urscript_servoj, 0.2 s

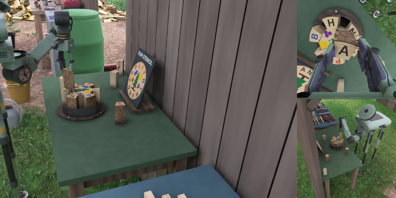R joints -38 113 47 121 46 110 40, 462 -151 263, 0 0 -100, -64 77 0, 48. Torso joints 585. Base. Camera 232 -1570 775, 40 80 -44, 90 -43 4
servoj([-0.6674, 1.9695, 0.8220, 2.1178, 0.8015, 1.9118, 0.6972])
rq_move(153)
set_torso([0.585])
set_base([0.000, 0.000, 0.0000])

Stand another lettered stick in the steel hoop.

servoj([-0.5753, 1.9725, 0.8234, 2.1353, 0.7906, 1.8898, 0.7523])
rq_move(166)
